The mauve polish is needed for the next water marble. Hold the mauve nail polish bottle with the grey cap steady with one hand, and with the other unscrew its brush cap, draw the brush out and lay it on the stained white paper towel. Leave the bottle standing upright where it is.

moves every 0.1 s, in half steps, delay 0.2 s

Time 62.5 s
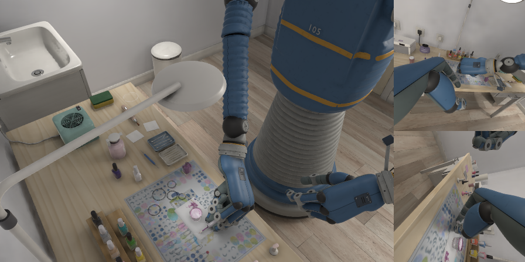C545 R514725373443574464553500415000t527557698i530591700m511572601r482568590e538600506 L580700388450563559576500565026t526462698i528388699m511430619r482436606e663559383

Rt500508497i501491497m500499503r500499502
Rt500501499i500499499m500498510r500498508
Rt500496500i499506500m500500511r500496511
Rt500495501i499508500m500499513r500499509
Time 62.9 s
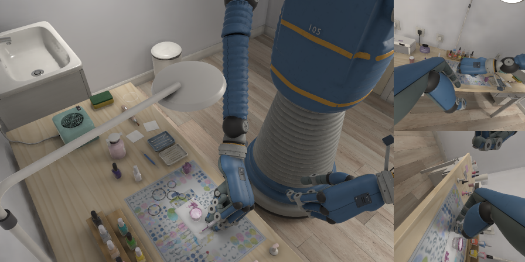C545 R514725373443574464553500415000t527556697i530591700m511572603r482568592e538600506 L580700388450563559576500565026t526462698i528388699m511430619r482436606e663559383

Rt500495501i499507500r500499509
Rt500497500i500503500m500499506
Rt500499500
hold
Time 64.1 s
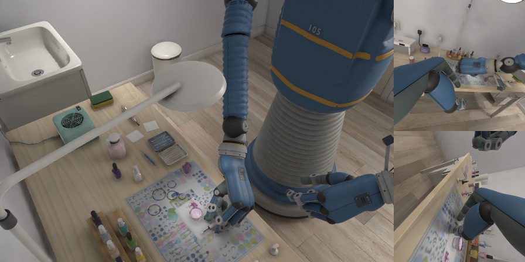C545 R514725373443574464553500415008t526550698i529599700m511570619r482565607e538600506 L580700388450563559576500565026t526462698i528388699m511430619r482436606e663559383

R517438515e512448497
R531422523e516424499
R548408533e524404498
R565404543e529392504
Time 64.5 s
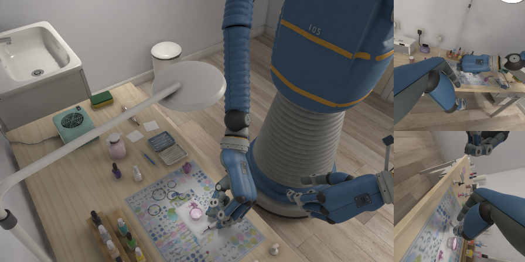C545 R516717374443574464553499415008t526550698i529599700m511570619r482565607e537593506 L580700388450563559576500565026t526462698i528388699m511430619r482436606e663559383

R572412551e523402509
R574424552e511422516
R562444544e503452512
R549462534e500472510 L500496503
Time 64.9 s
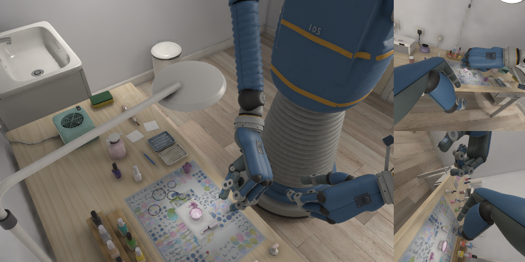C545 R527701381443573463553499415008t526550698i529599700m511570619r482565607e538574509 L580700388450563559576500564026t526462698i528388699m511430619r482436606e663559383

R529478521e503490502
Re506502495
hold
hold
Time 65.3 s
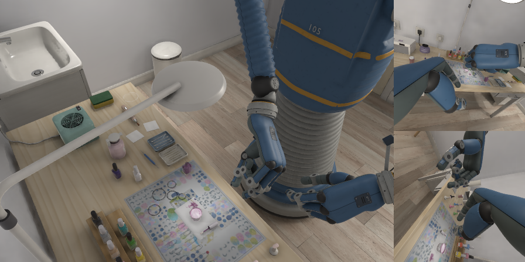C545 R535695386443574464553499415008t526550698i529599700m511570619r482565607e537566513 L580700388450563559576500565026t526462698i528388699m511430619r482436606e663559383

hold
hold
hold
hold
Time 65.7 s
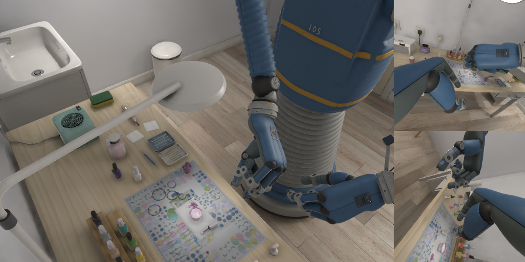C545 R535695386443574464553500415008t526550698i529599700m511570619r482565607e537565513 L580700388450563559576500565026t526462698i528388699m511430619r482436606e663559383

R501496506
hold
hold
hold
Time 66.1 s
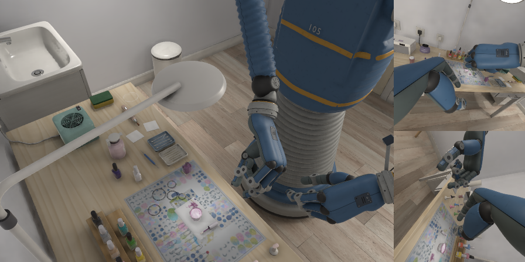C545 R535695386443574464553500415008t526550698i529599700m511570619r482565607e537565513 L580700388450563559576500565026t526462698i528388699m511430619r482436606e663559383

hold
hold
hold
hold
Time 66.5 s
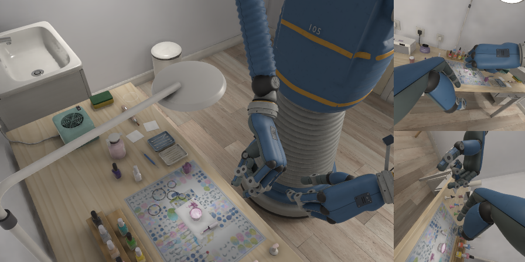C545 R535695386443574464553500415008t526550698i529599700m511570619r482565607e537565513 L580700388450563559576500565026t526462698i528388699m511430619r482436606e663559383

hold
hold
hold
hold
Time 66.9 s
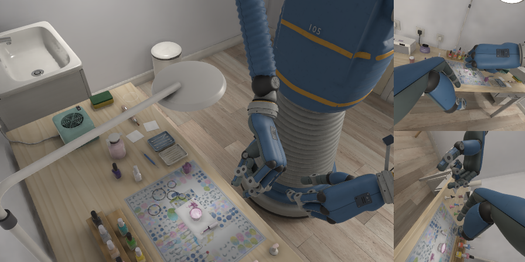C545 R535695386443574464553500415008t526550698i529599700m511570619r482565607e537565513 L580700388450563559576500565026t526462698i528388699m511430619r482436606e663559383

hold
hold
hold
hold
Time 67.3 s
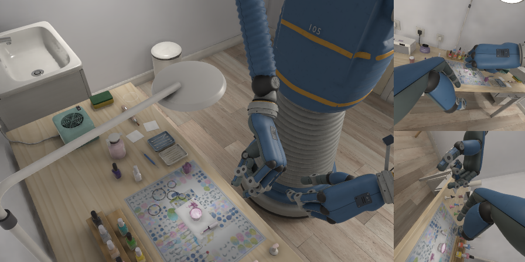C545 R535695386443574464553500415008t526550698i529599700m511570619r482565607e537565513 L580700388450563559576500565026t526462698i528388699m511430619r482436606e663559383

hold
hold
hold
hold
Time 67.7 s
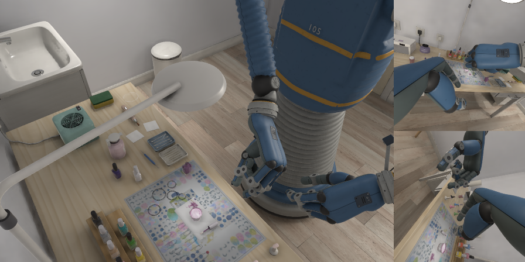C545 R535695386443574464553500415008t526550698i529599700m511570619r482565607e537565513 L580700388450563559576500565026t526462698i528388699m511430619r482436606e663559383

hold
hold
hold
hold
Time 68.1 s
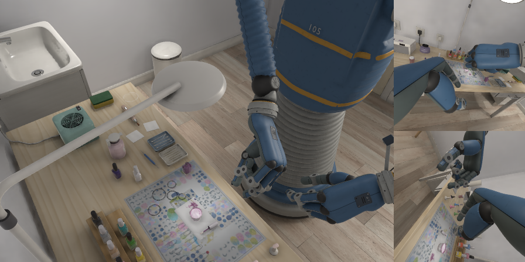C545 R535695386443574464553500415008t526550698i529599700m511570619r482565607e537565513 L580700388450563559576500565026t526462698i528388699m511430619r482436606e663559383

hold
hold
hold
hold
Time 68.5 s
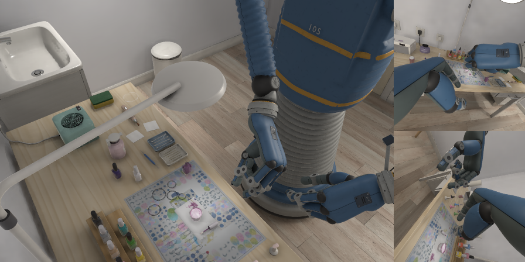C545 R535695386443574464553500415008t526550698i529599700m511570619r482565607e537565513 L580700388450563559576500565026t526462698i528388699m511430619r482436606e663559383

hold
hold
hold
hold
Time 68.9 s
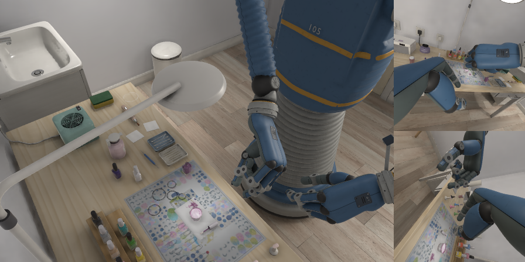C545 R535695386443574464553500415008t526550698i529599700m511570619r482565607e537565513 L580700388450563559576500565026t526462698i528388699m511430619r482436606e663559383

hold
hold
hold
hold
